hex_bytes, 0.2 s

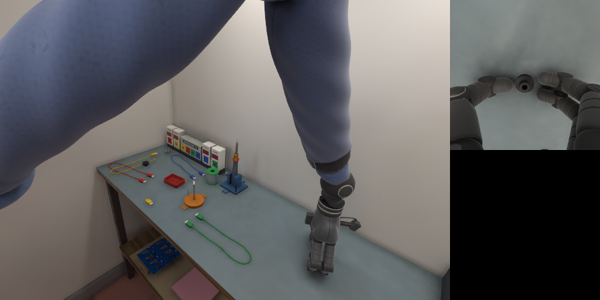R 289 572 466, 1 100 0, -25 1 -97, 38, tips 0 -31 159, 15 29 160, -15 30 159. Base. Camera 1354, 2 45 89, 100 -4 0

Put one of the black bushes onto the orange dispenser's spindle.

7F980980E800800800C0E800800800800800800800800800800800800
